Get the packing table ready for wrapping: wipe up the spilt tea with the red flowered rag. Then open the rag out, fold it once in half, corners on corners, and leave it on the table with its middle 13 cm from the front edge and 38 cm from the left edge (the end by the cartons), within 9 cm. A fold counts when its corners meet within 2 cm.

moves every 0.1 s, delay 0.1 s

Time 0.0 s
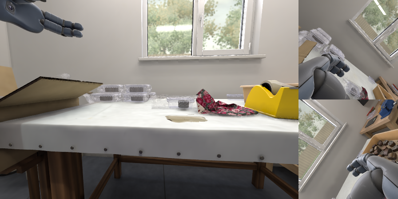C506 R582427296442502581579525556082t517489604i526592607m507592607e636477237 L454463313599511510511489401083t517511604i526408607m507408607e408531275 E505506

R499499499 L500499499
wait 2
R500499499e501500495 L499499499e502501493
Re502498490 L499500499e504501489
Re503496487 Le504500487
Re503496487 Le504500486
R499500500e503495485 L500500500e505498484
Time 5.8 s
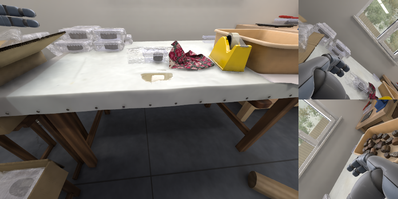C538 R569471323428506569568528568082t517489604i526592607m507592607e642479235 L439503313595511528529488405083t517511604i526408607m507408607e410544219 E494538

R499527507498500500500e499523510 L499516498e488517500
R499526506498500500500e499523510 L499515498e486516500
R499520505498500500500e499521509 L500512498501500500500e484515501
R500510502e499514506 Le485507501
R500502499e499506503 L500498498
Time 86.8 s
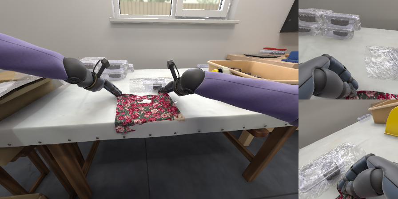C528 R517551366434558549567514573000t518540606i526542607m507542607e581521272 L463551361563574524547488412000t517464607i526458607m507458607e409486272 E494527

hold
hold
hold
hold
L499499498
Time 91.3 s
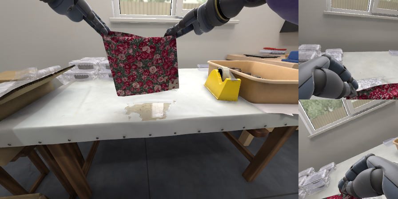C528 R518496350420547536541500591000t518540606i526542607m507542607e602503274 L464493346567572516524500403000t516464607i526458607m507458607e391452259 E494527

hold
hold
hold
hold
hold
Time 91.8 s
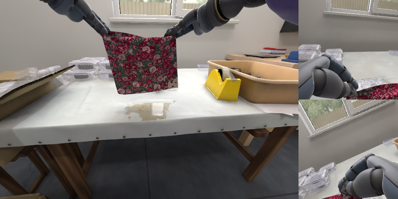C528 R518496350420547536541500591000t518540606i526542607m507542607e602503274 L464493346567572516524500403000t516464607i526458607m507458607e391452259 E494527

hold
hold
hold
hold
hold
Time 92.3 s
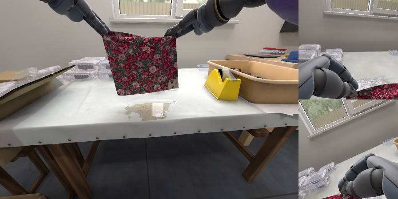C528 R518496350420547536541500591000t518540606i526542607m507542607e602503274 L464493346567572516524500403000t516464607i526458607m507458607e391452259 E494527

hold
hold
hold
hold
hold
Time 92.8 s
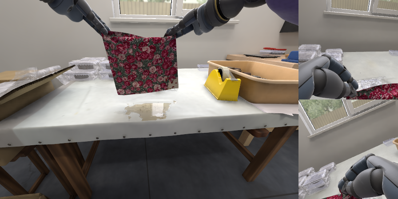C528 R518496350420547536541500591000t518540606i526542607m507542607e602503274 L464493346567572516524500403000t516464607i526458607m507458607e391452259 E494527

hold
hold
hold
hold
hold
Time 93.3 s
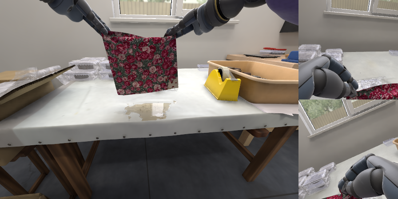C528 R518496350420547536541500591000t518540606i526542607m507542607e602503274 L464493346567572516524500403000t516464607i526458607m507458607e391452259 E494527

hold
R501499501 L501499501
R502501503 L502500503
R503503507 L503503507
R504504511 L504504510
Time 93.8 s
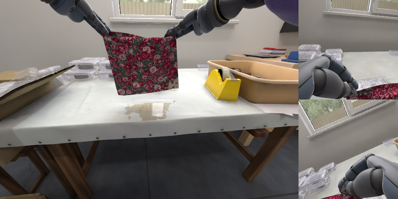C528 R519496352420547536541500591000t518540606i526542607m507542607e602503274 L465493347567572516524500403000t516464607i526458607m507458607e392453261 E494527

R505505514 L506505514
R506506516 L507506516
R506507517 L507507516e517508513
R506507517 L506507516e517508512
R506507516 L506506516e517510512
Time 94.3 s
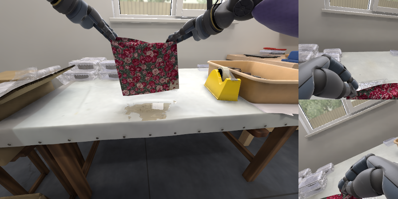C528 R522500361420547536541500591000t518540606i526542607m507542607e601503275 L468497356567572516524499403000t516464607i526458607m507458607e400456267 E494527

R506507515 L506507514e516512511
R504510512 L505510511e514511509
R503512507 L503512506
R502517500 L502515500
R501517494 L502516494
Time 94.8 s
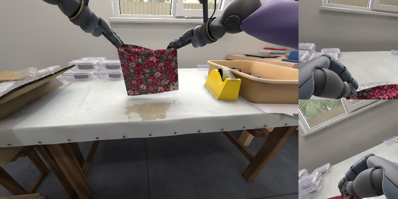C528 R524507367420547536541500591000t518540606i526542607m507542607e599505275 L470503362567572516524500403000t516464607i526458607m507458607e405461270 E494527

R502515487e505508493 L502515486
R502514482e508508490 L502514481
R502513478e509510488 L502514477
R502513477 L502515475
R503515477 L502516475
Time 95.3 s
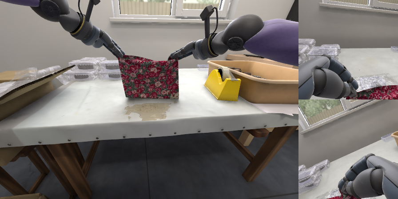C528 R525516359420547536541500591000t518540606i526542607m507542607e604511269 L472512354567572517524500403000t516464607i526458607m507458607e400463268 E494527

R502516477 L503517476500501500500
R502516477 L502519476
R502516478 L502519476
R502516478 L502519476e491518495
R503517478 L503520476e493517495
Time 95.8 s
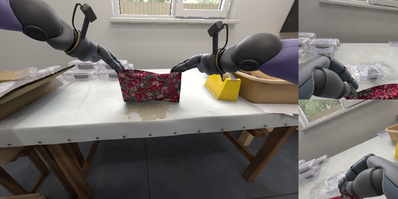C528 R526525347420547536541500591000t518540606i526542607m507542607e608517260 L473522342567572516524500403000t516464607i526458607m507458607e393473265 E494527

R503517478 L503520477e492519494
R502517478e506508486 L502519477501501499500e493520494
R502517479 L501520478502502499500
R502516480 L502519479503504499500
R502517481500499500500 L502520479504505499500
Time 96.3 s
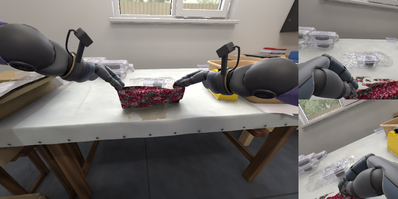C528 R528535336420547536541500591000t518540606i526542607m507542607e612522251 L474534330568571516522502402000t516464607i526458607m507458607e388484260 E494527

R502517482 L502520480504505499500
R502517482500499500500 L501520480505505499500
R501517481500498500500 L502520480505506498500
R501516483 L502519482504505498500
R502514485e502504488 L502517484504504499500
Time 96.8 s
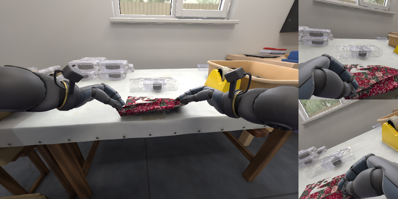C528 R528545326419548534539500592000t518540606i526542607m507542607e614527242 L475545320572568515512509401000t516464607i526458607m507458607e385498253 E494527

R502511487e502503490 L501514486503503499500
R501509489e501504491 L500512488
R501508491e500504493 L501509491
R500505493 L501507493
R501503495 L501505495
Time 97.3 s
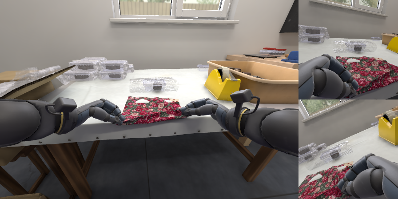C528 R529552320419548534538500592000t518540606i526542607m507542607e614528237 L476552314573567515509513401000t516464607i526458607m507458607e384505249 E494527

R500501497 L500502497
R500500498 L500500498
hold
hold
hold
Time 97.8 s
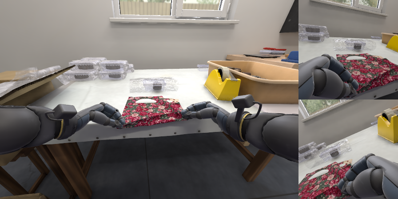C528 R529553320419548534538500592000t518540606i526542607m507542607e614529237 L476554313573567515509513401000t516464607i526458607m507458607e384506248 E494527

hold
hold
hold
hold
hold
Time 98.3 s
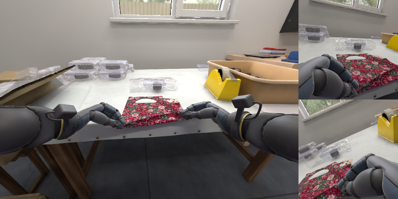C528 R529553320419548534538500592000t518540606i526542607m507542607e614529237 L476554313573567515509512401000t516464607i526458607m507458607e384506248 E494527

hold
hold
hold
hold
hold
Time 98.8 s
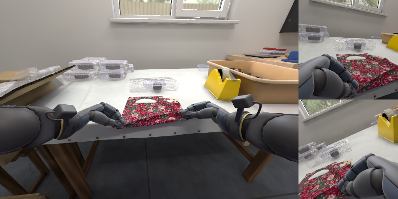C528 R529553320419548534538500592000t518540606i526542607m507542607e614529237 L476554313573567515509513401000t516464607i526458607m507458607e384506248 E494527

hold
hold
hold
hold
hold
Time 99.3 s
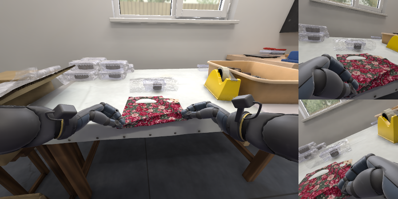C528 R529553320419548534538500592000t518540606i526542607m507542607e614529237 L476554313573567515509513401000t516464607i526458607m507458607e384506248 E494527

hold
hold
hold
hold
hold
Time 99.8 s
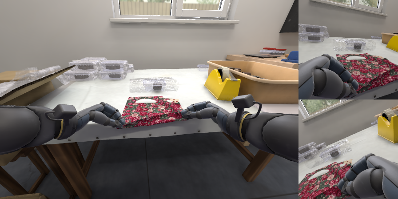C528 R529553320419548534538500592000t518540606i526542607m507542607e614529237 L476554313573567515509512401000t516464607i526458607m507458607e384506248 E494527

hold
hold
hold
hold
hold
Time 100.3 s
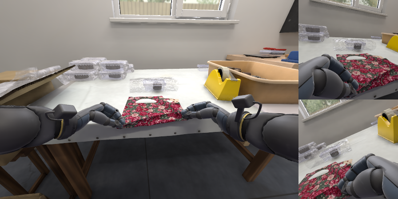C528 R529553320419548534538500592000t518540606i526542607m507542607e614529237 L476554313573567515509513401000t516464607i526458607m507458607e384506248 E494527

hold
hold
hold
hold
hold
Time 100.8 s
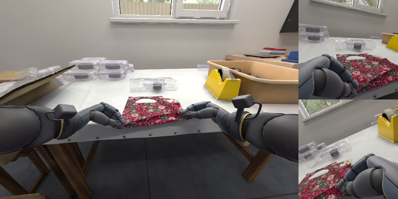C528 R529553320419548534538500592000t518540606i526542607m507542607e614529237 L476554313573567515509513401000t516464607i526458607m507458607e384506248 E494527

hold
hold
hold
hold
hold
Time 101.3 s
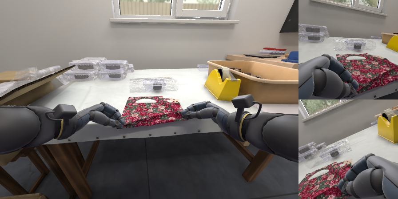C528 R529553320419548534538500592000t518540606i526542607m507542607e614529237 L476554313573567515509513401000t516464607i526458607m507458607e384506248 E494527

hold
hold
hold
hold
hold
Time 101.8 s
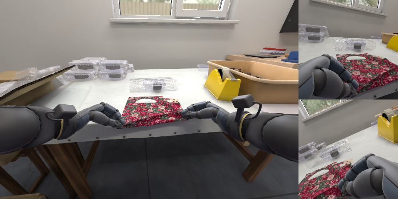C528 R529553320419548534538500592000t518540606i526542607m507542607e614529237 L476554313573567515509513401000t516464607i526458607m507458607e384506248 E494527

hold
hold
hold
hold
hold
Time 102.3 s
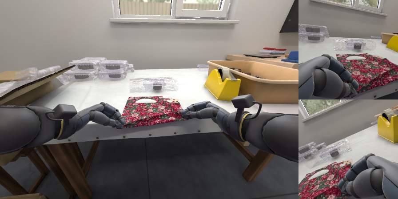C528 R529553320419548534538500592000t518540606i526542607m507542607e614529237 L476554313573567515509513401000t516464607i526458607m507458607e384506248 E494527

hold
hold
hold
hold
hold
